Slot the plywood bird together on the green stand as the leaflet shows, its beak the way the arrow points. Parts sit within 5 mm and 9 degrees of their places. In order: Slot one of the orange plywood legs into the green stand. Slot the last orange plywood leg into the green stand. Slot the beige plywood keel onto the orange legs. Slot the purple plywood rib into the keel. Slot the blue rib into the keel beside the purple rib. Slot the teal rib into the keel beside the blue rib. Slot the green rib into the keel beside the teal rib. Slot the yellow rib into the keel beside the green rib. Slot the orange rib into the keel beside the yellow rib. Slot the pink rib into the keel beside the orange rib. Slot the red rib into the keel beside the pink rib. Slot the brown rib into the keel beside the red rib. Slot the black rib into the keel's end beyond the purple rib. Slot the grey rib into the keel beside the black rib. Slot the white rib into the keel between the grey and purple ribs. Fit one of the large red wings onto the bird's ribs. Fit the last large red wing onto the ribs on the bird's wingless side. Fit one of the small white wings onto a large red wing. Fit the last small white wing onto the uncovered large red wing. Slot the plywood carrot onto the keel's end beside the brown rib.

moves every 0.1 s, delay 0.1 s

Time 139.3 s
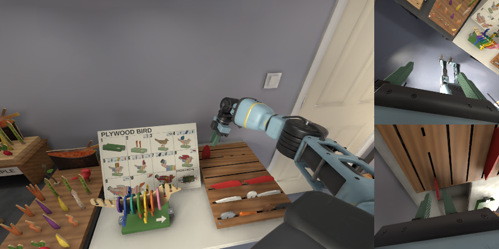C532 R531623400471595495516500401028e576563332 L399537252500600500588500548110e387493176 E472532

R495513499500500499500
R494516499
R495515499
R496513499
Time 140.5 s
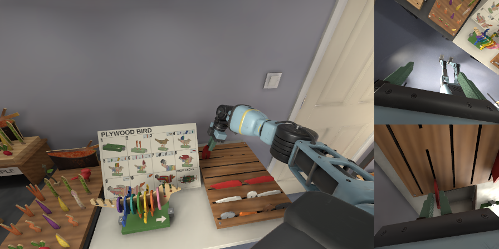C532 R528632399471596495516500401008e572567332 L399537252500600500588500548110e387493176 E472532

R500499500
R500494500
R501489500
R501485500
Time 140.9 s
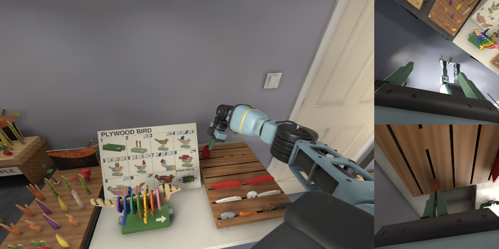C532 R528631399472596495516500401005e572566332 L399537252500600500588500548110e387493176 E472532

R502481500
R504472498500498500500e511484500
R506463494500496500500
R504455487500493500500
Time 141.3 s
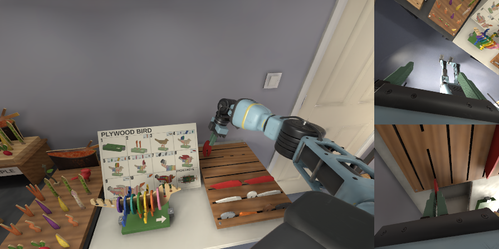C532 R529622399472596495517500401005e576562332 L399537252500600500588500548110e387493176 E472532

R499451479499489500500
R494453472499485500500
R489456468500483500500
R487461466500482500500
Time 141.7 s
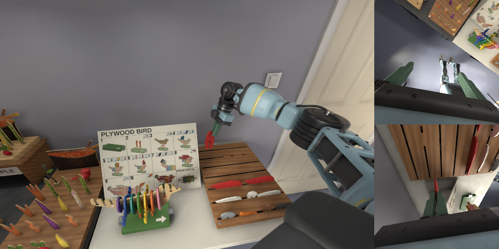C532 R529602391473596491532500405005e584553330 L399537252500600500588500548110e387493176 E472532

R485465465499481500500
R483470466499481500500
R481474468499481500500
R479478469499481500500
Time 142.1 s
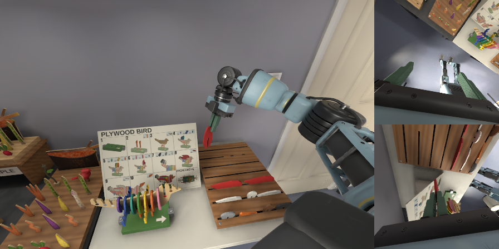C532 R522586376476596484556500417005e587549329 L399537252500600500588500548110e387493176 E472532

R478481470500481500500
R478485471500481500500
R477489473500481500500e486492504
R474492475500481500500
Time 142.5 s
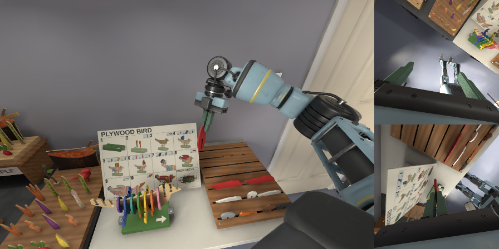C532 R513578363482596478577500437005e583546331 L399537252500600500588500548110e387493176 E472532

R473495476500482500500
R473498477499482500500
R473500477499481500500
R472500477500481501500e477492503
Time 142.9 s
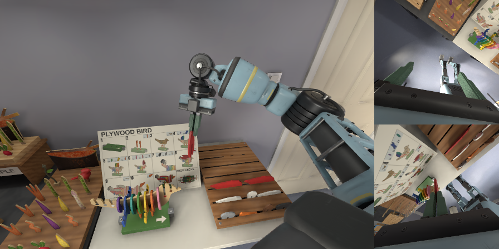C532 R502575352489596474592500461005e574544333 L399537252500600500588500548110e387493176 E472532

R472500478500482501500e476488502
R472500478500482500500
R472503478500482500500
R474504479500483500500e474492500
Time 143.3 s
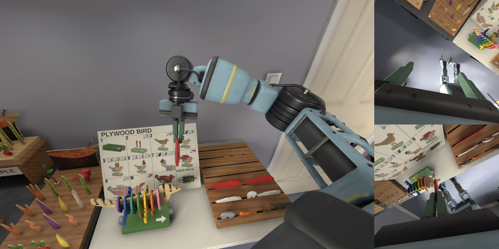C532 R490576342496596471599500488005e562541334 L399537252500600500588501548110e387493176 E472532

R478505481500485500500e477490499
R483507483500488500500e482497499
R487510487500491501500e487503500
R494512492
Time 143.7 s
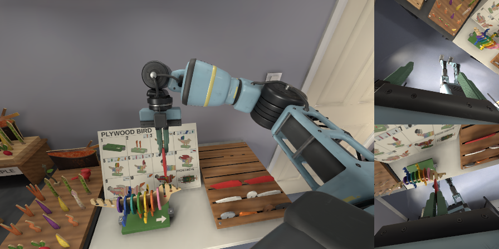C532 R480578334503596471599500511005e552539334 L399537252500600500588500548110e387493176 E472532

R499511495500499500500
R501508497
R500505499
R500503500
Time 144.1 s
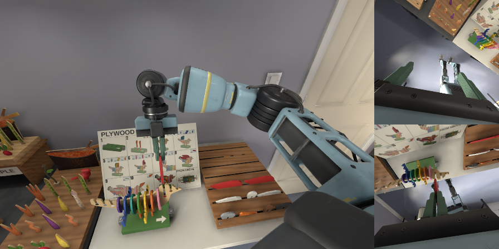C532 R478582331504596472599500515005e551541334 L399537252500600500588500548110e387493176 E472532

hold
hold
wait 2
R500505499
R501511499
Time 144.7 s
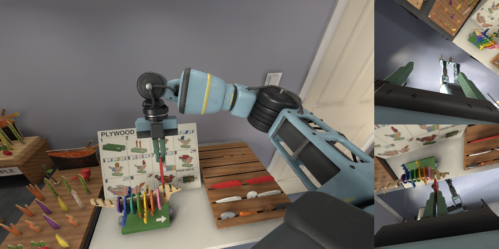C532 R478583331504596472599500515005e551541334 L399537252500600500588500548110e387493176 E472532

R501515499499500500500
R500516500
R500517500
R500517500
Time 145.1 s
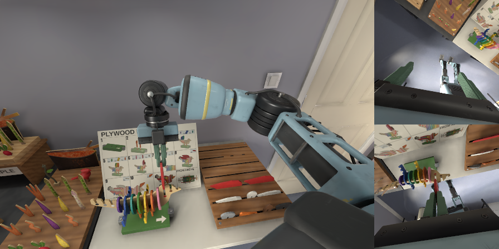C532 R479589330504596471599501515005e552544334 L399537252500600500588500548110e387493176 E472532

R500518500
R500517500
R500514499
R500512500
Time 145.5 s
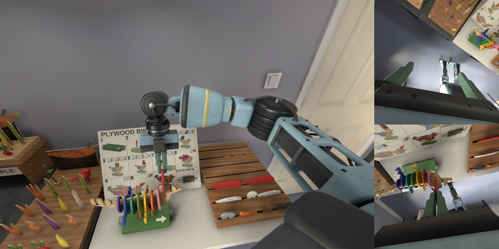C532 R479597330504596471599501515005e552548335 L399537252500600500588500548110e387493176 E472532

R500510500
R500509500
R500512500
R500515500
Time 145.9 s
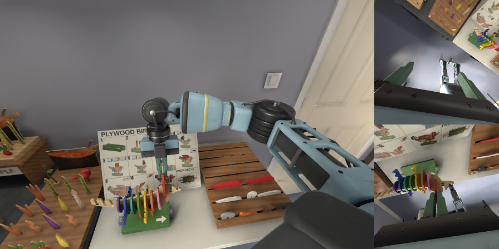C532 R479601330504596471599501515005e552551335 L399537252500600500588500548110e387493176 E472532

R500517499
R500517499501500500500
R500516499
R500513500
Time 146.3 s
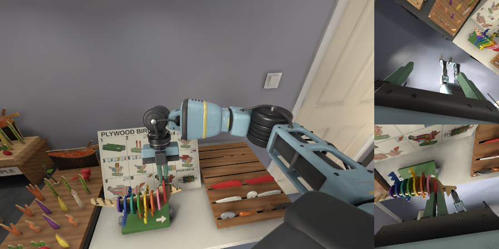C532 R479608330504596471599500515005e552554334 L399537252500600500588500548110e387493176 E472532

R500510500
R500507500
hold
R500501500
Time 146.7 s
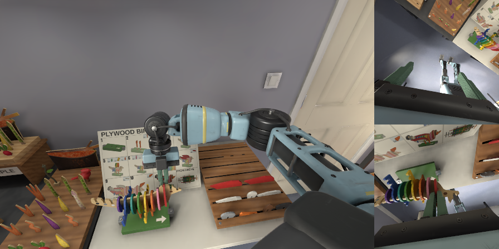C532 R479613330504596472599500515005e552556334 L399537252500600500588500548110e387493176 E472532

hold
hold
hold
R500501500500500500510
R500501500500500500505
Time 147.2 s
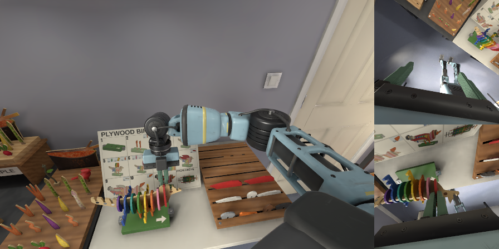C532 R479613330504596471599501515005e552556334 L399537252500600500588500548110e387493176 E472532

hold
hold
R499495502e498493500
R499486504
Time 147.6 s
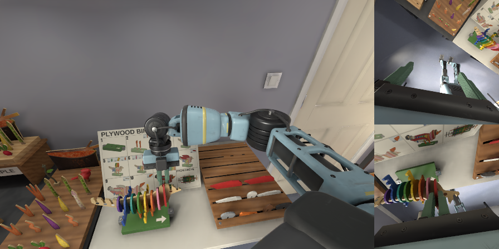C532 R479613330504596471599501515010e552557334 L399537252500600500588500548110e387493176 E472532

R499479506
R499478506
R504478505501503500500
R513481502502508500500
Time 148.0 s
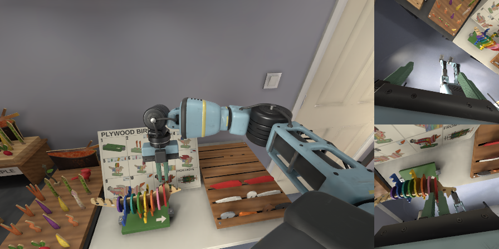C532 R478606332504596472599501515010e552552335 L399537252500600500588500548110e387493176 E472532

R523487500502513500500
R528493497503516500500
R530497495503518500518
R531498494503518499500
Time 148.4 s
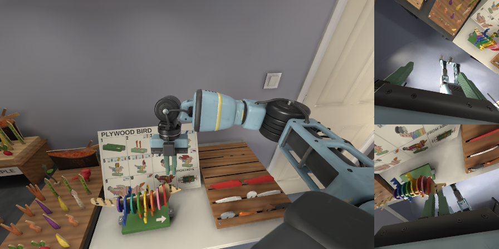C532 R487600332499597475600500498010e563549335 L399537252500600500588500548110e387493176 E472532

R532501494503518499500
R533503495503518499500
R535506496503518499500
R537507497503518499500
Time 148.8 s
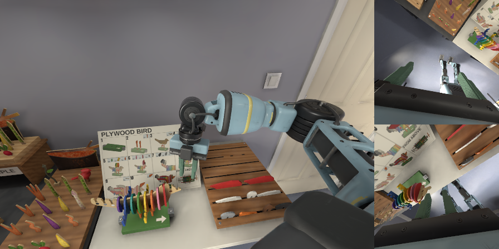C532 R501600330494598481596500471028e580549332 L399537252500600500588500548110e387493176 E472532

R539510497503518498500e540499483
R541512498503518498500
R542513499502518498500
R544515500502518498500
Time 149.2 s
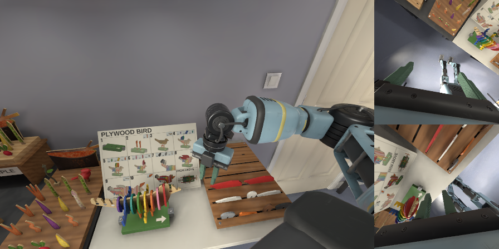C532 R517604329491599488584500446028e598549324 L399537252500600500588500548110e387493176 E472532

R545517500503518497500
R547519500502518497500
R547520501502518497500
R548520501502518497500
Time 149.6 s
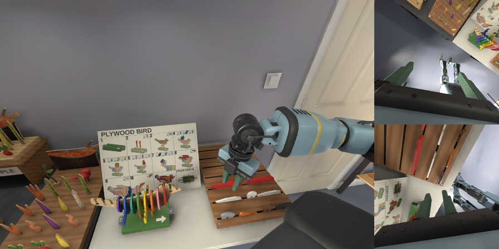C532 R537611329492599493566500425028e615551311 L399537252500600500588500548110e387493176 E472532

R548520501502518497500
R548520501502518497500
R548521501501518497500
R547522501501517496500
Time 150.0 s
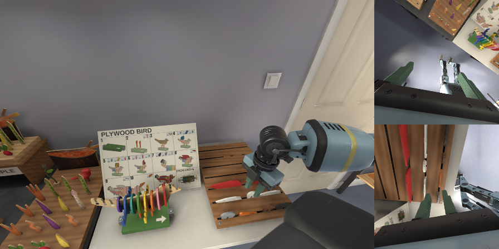C532 R558620329495600498543500410028e628551296 L399537252500600500588500548110e387493176 E472532

R543523500501515497500e513499474
R536522500501513497500e509502480
R525519501501510498500e505500489
R514516500500506499500e502499496
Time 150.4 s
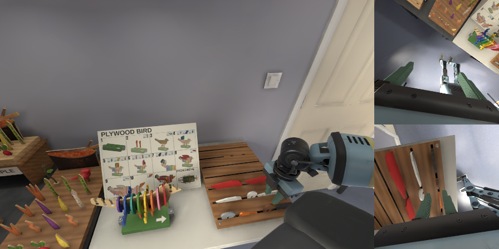C532 R576630329500600500521500402028e634550284 L399537252500600500588500548110e387493176 E472532

R507512500
R502509500
R500503501
hold
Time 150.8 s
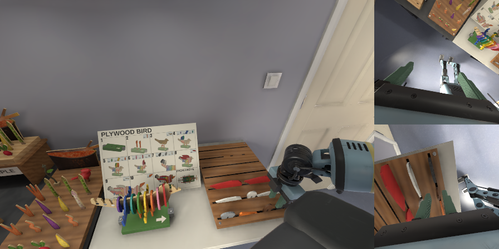C532 R580636329500600500515499401028e634550284 L399537252500600500588500548110e387493176 E472532

hold
R499500500
hold
hold
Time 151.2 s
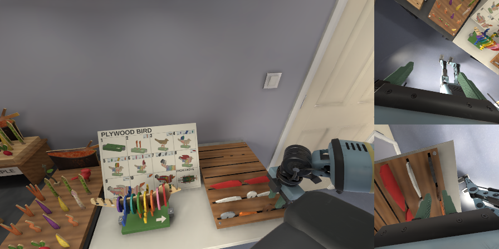C532 R580636329500600500516500401028e634550284 L399537252500600500588500548110e387493176 E472532

hold
R500507499
R500514499500501500500
R500516500
R500516500
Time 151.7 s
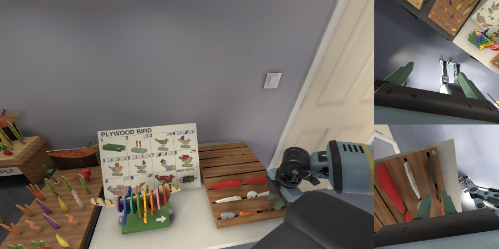C532 R580639329500600500515500401028e633551285 L399537252500600500588500548110e387493176 E472532

R499513500
R500508500
R500504500
R500503500
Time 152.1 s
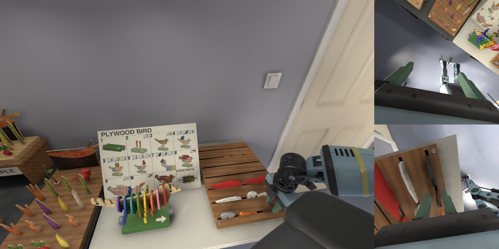C532 R580644329500600500515500401028e632551288 L399537252500600500588500548110e387493176 E472532

hold
R500500500
R500499500500500500472
hold
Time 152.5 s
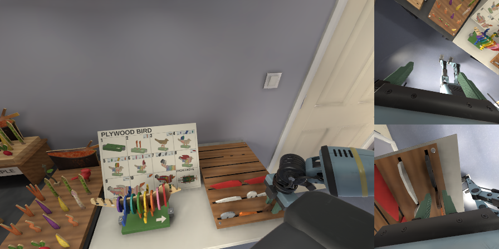C532 R580645329501600500515500401028e632551288 L399537252500600500588500548110e387493176 E472532

R500500500
hold
R500499500
R500494500
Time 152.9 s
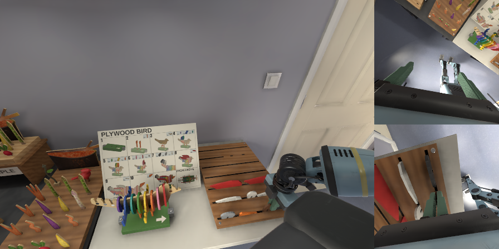C532 R580645329501600500515500401005e632551288 L399537252500600500588500548110e387493176 E472532

R500489500
R499485500500499500500
R496482500500498500500
R486476498500495500500
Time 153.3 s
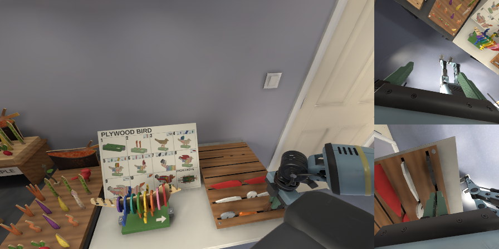C532 R580641329500600500515500401005e633551286 L399537252500600500588500548110e387493176 E472532

R475470497500490500500
R465467497500485500500
R458466497500483500500
R455467496500482500500
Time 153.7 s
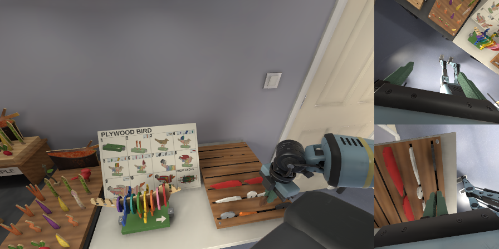C532 R570628328500600500529500404005e632551289 L399537252500600500588500548110e387493176 E472532

R454468496500481500500
R454468496500481500500
R454468496500481500500
R454469496500481500500e465493538
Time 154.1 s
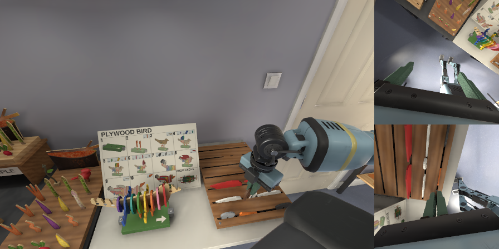C532 R550614326500600501555500416005e623551303 L399537252500600500588501548110e387493176 E472532

R454470496500481500500
R455471497500481500500
R456474498500481500500
R458478499500481500500
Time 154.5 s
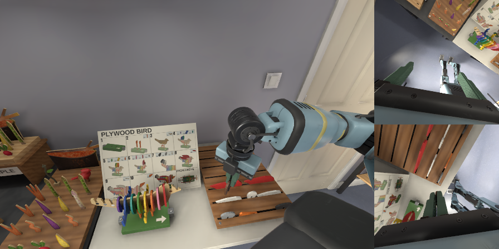C532 R531601325501600501576500436005e607548318 L399537252500600500588501548110e387493176 E472532

R460481500499482501500
R461484502500482501500e462488517
R462487504500481500500
R464491506500481500500
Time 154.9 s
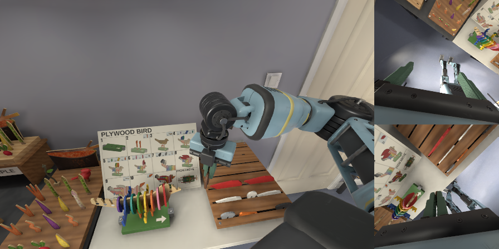C532 R513592325500600501591500459005e589544328 L399537252500600500588501548110e387493176 E472532

R466495507500481501500
R468498508500481501500
R469500509500481500500
R471503509501482500500
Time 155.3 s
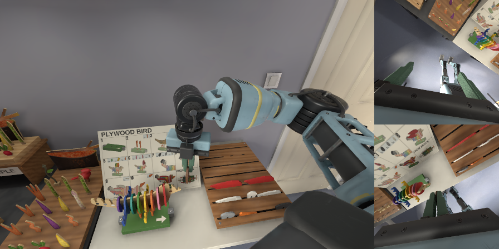C532 R498589328499600500599501487005e574542333 L399537252500600500588501548110e387493176 E472532

R473505508501484501500
R479509506500488501500
R485512504500491500500
R492512503500495500500
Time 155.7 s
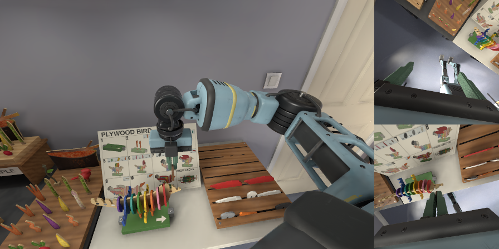C532 R486592331499600500599501511005e563544334 L399537252500600500588500548110e387493176 E472532

R497511501500498500500
R500509500
R500506500
hold
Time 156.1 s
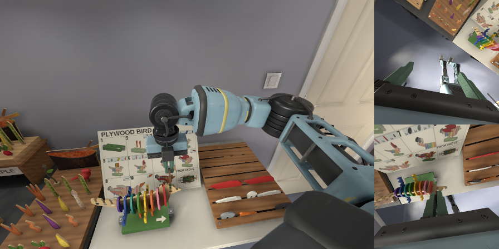C532 R484597332499600500599501516005e561546335 L399537252500600500588500548110e387493176 E472532

R500501500
hold
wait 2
R500505500500501500500
R499511499499502500500
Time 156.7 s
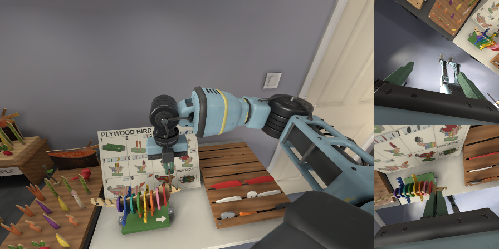C532 R484597332499600500599501516005e561547335 L399537252500600500588500548110e387493176 E472532

R499515499499502500500
R500516499
R500515500
R500513500
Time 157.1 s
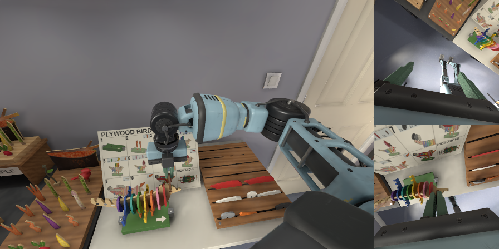C532 R484603331499600499599501514005e561550335 L399537252500600500588500548110e387493176 E472532

R500511500e499501500
R500511500
R500512500501499500500
R500514500
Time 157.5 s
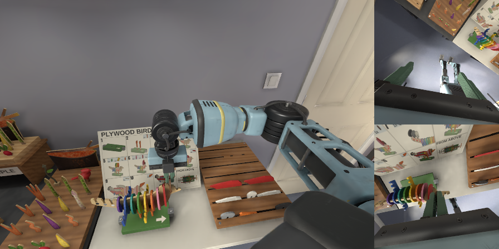C532 R484608331499600499599501514005e561551335 L399537252500600500588500548110e387493176 E472532

R500511500
R500507501500499500500
R500504500
hold
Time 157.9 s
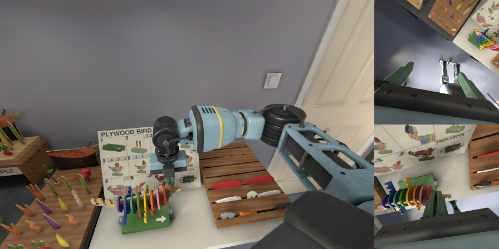C532 R484613332500600500599500515005e561553335 L399537252500600500588500548110e387493176 E472532

hold
hold
R500500500500500500510
R500500500500500500505
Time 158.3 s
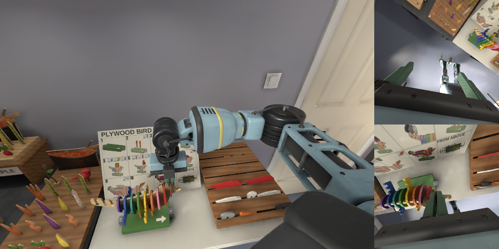C532 R484613331500600500599500515005e561553335 L399537252500600500588500548110e387493176 E472532

hold
hold
R500495500
R500486500
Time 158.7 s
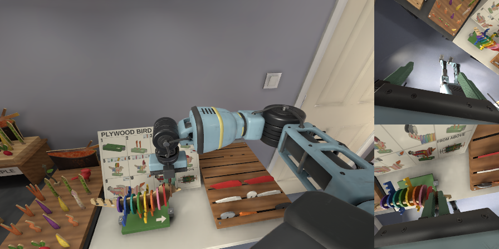C532 R484613331500600500599500515010e561553335 L399537252500600500588500548110e387493176 E472532

R500479501
R500477500
R508480500500503500500
R521487500500508500500
